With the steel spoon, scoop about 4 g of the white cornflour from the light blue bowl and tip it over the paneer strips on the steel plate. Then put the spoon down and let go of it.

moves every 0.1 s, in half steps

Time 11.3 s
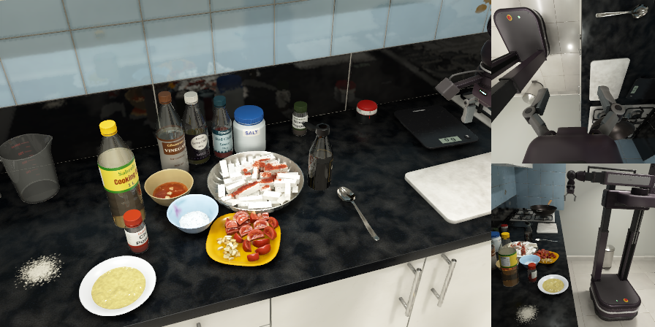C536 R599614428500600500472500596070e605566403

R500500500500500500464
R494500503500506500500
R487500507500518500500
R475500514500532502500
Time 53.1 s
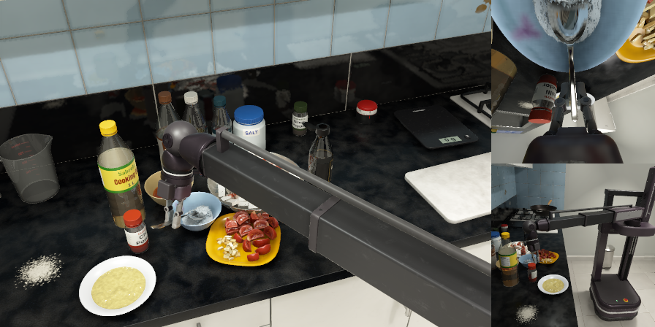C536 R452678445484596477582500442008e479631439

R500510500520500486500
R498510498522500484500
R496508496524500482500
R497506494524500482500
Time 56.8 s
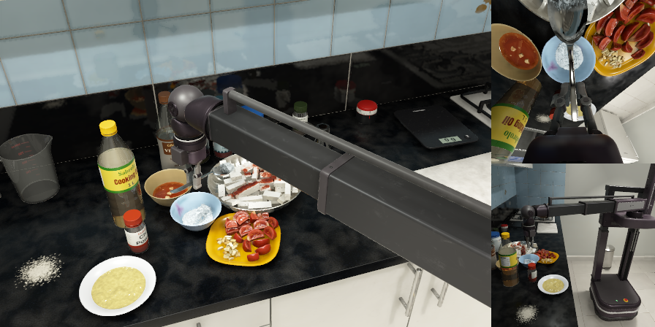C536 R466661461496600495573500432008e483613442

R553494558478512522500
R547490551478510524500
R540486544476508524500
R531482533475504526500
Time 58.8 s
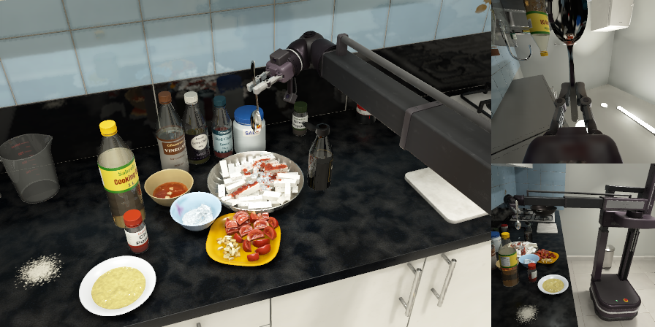C536 R500622494428520433568500427008e545613503

R513468513489500513500
R505482507493500507500
hold
hold
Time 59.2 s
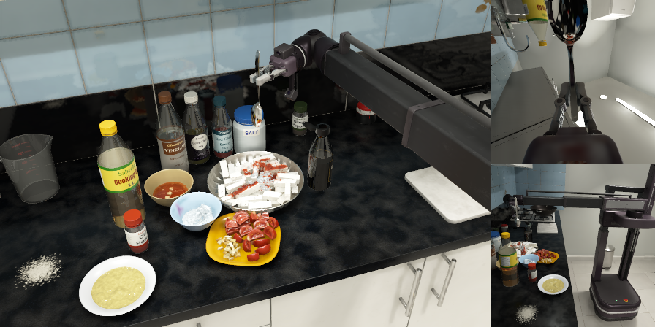C536 R502618496427511432568500427008e547613505

hold
hold
R500502498502500498500
R497512488505500494500
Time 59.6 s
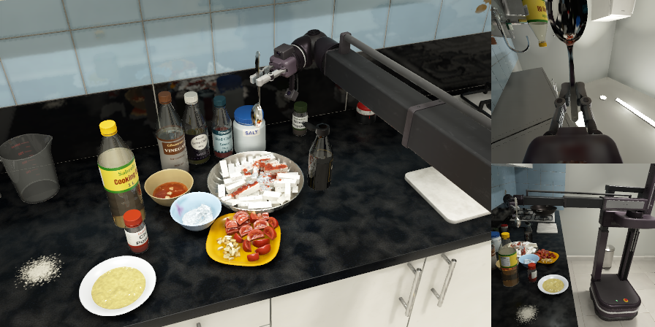C536 R502618496427511432568500427008e547613505

R495522473509500489500
R492540455518500482500
R494556441525500474500
R501566432529500469500
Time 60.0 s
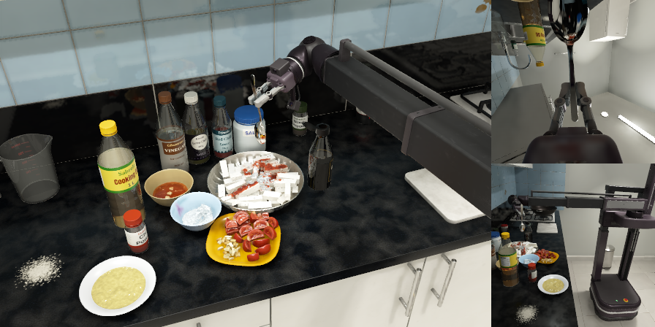C536 R501629485431532436568500427008e545613495

R511572431532500465500
R525576434534500463500
R536576437536498463500
R550568441536494463500
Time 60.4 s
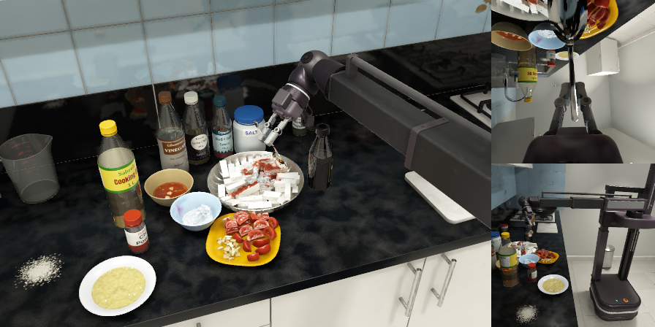C536 R506643472442561446568500427008e545613475

R564558446534486465500
R575550451533478469500
R583542456533470471500
R588538463533464473500
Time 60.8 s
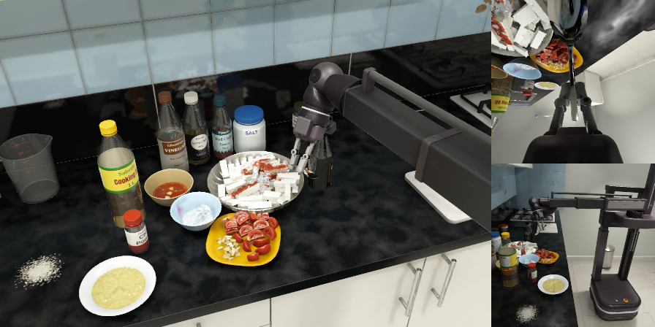C536 R525655460470587460581500441008e549613458

R594532469535462475500
R596528481538460478500
R596522489542458480500
R593518499544456484500
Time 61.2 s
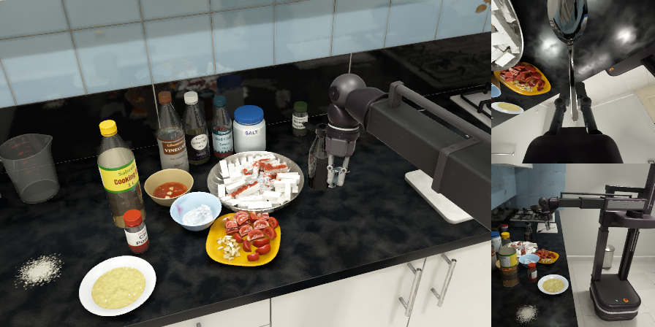C536 R543660456492597479594500465008e558613443

R588510507543456488500
R575504512541462492500
R561498512537468496500
R541496510526474497500
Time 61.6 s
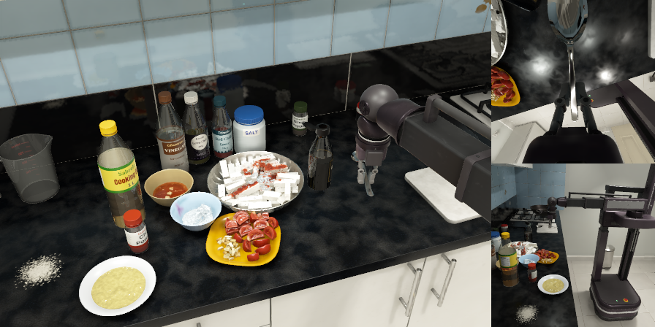C536 R560661458500600508600500494008e570613431

R525496509518482498500
R514498505
hold
hold
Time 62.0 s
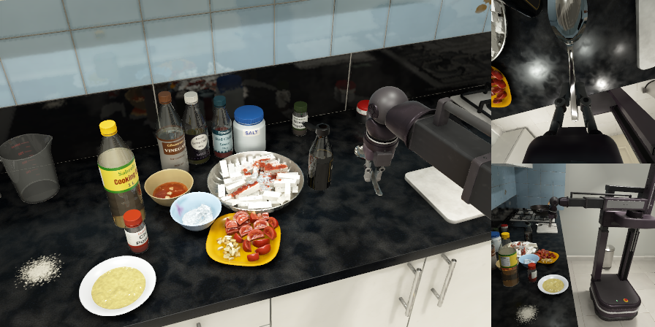C536 R564661459500599516600499502008e573613428

R498500500502500500500
hold
hold
hold
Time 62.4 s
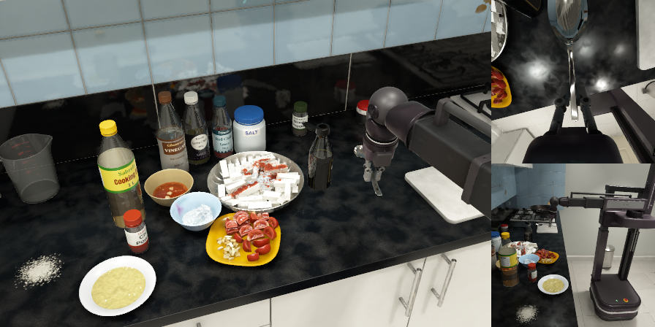C536 R564661459500599517600499502008e573613427

R500504500
R500516500e502516502
R500530500e502530502
R500542500e500540502
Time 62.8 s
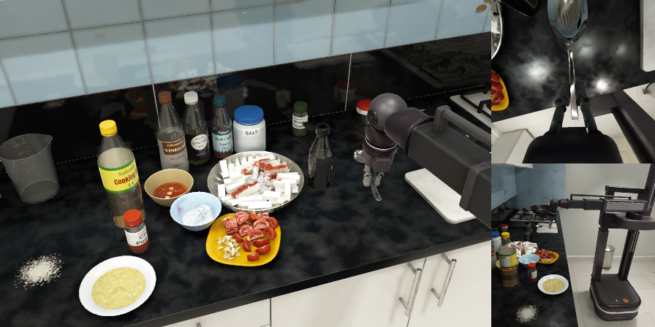C536 R564664459500599517600499502008e573616427

R498552500e500544504
R498558500e500544504
R500554500e502544504
R500554500e502542502
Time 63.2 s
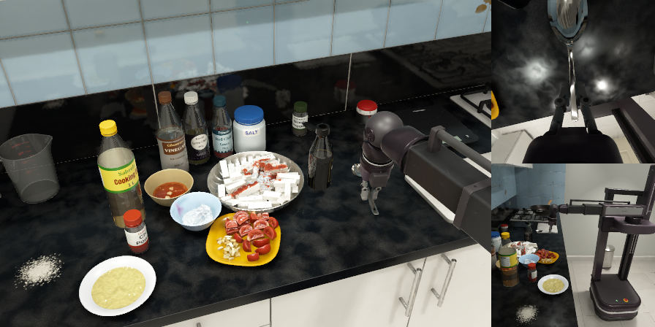C536 R564676459500599516600499502008e573626428

R500554500e502542502
R500556500e500542502
R500556500e502542502
R500554500e500542500
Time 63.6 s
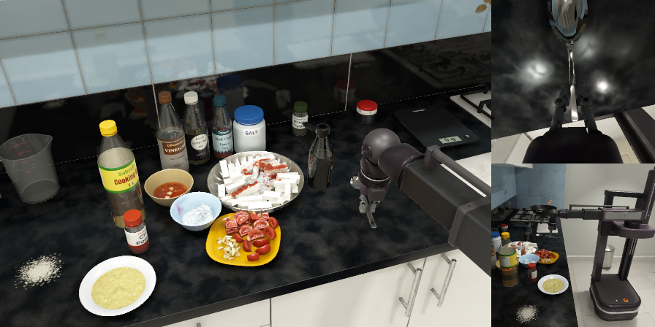C536 R564684459500599516600499502008e573636428

R498550500e500542500
R498540500e500540498
R500522500e502524498
hold
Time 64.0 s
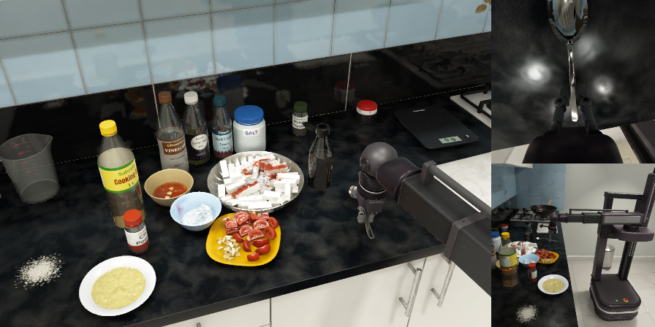C536 R564692459500599517600499502008e573644427

hold
hold
hold
R500500498500500500524
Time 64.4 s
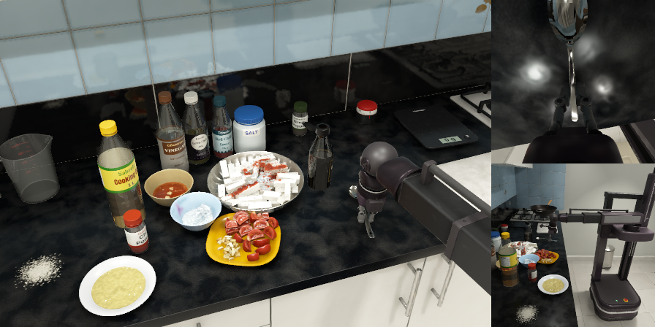C536 R564692459500599517600499502008e573644428

hold
hold
hold
hold
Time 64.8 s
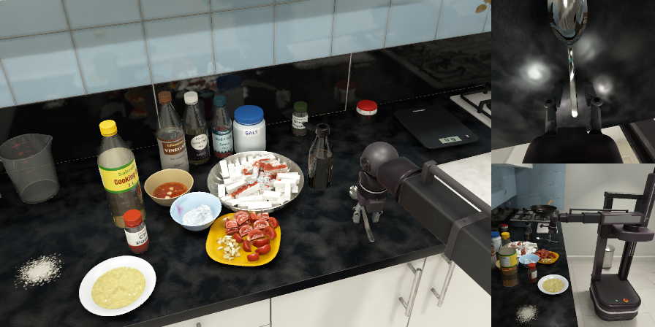C536 R564692459500599517600499502032e573644427

hold
hold
hold
hold
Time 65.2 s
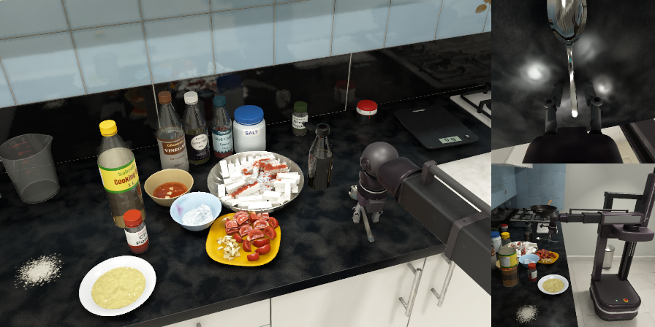C536 R564692459500599517600499502032e573644427

R498494500e500494502
R498480500e500480502
R500464500e502466502
R500452500e502458500
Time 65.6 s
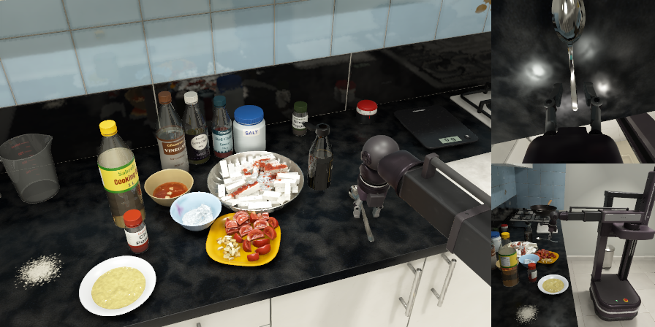C536 R564687459500599517600499502032e573640427

R500442500e502456498
R500444500e500456498
R500442500e500456500
R500446500e500458502
